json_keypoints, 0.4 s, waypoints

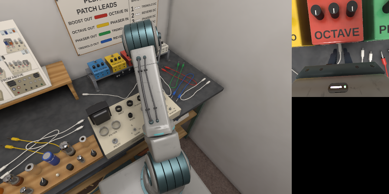R 679 -226 63, 36 2 -93, 7 -100 0, 20. Base. Head -30 50. Camera -10 112 665, 56 -32 -76, -50 -87 0
{"arm": {"points": [635.6, -228.5, 175.2, 677.4, -205.5, 63.2, 680.1, -245.9, 63.3]}, "base": [0.0, 0.0, 0.000], "head": [-0.523, 0.866]}

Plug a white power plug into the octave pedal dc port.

{"arm": {"points": [619.5, -288.9, 187.6, 662.5, -268.9, 75.5, 662.3, -309.4, 75.5]}, "base": [0.3, 0.0, 0.000]}
